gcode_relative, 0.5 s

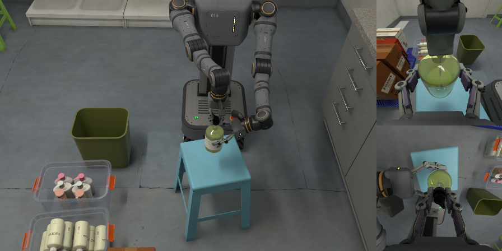R 657 -36 755, 0 0 -100, 11 -99 0, 27. L 658 -41 663, 3 -91 -42, -100 -3 0, 80. Camera 1706 -129 1844, -68 -2 -73, -3 100 0

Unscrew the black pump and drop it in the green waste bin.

T1 G91 G1 X-0.1 Y-0.3 Z23.8 A0.0 B0.0 C0.0 S0.1
T2 G91 G1 X-0.6 Y0.8 Z-52.4 A0.3 B0.0 C15.1 S70.0
